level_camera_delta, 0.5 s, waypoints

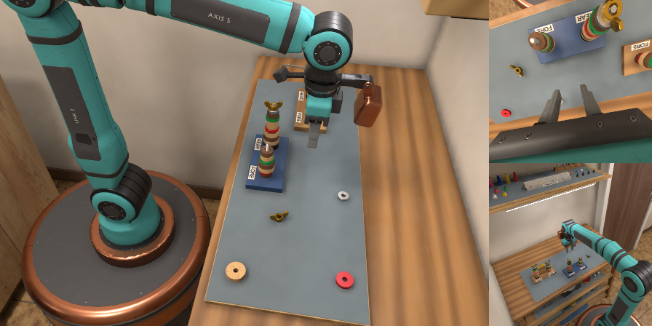R 151 578 665, 0 100 0, 19 0 98, 37. Camera 712, 0 71 71, 100 0 0

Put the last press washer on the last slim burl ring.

R573577426499463499500
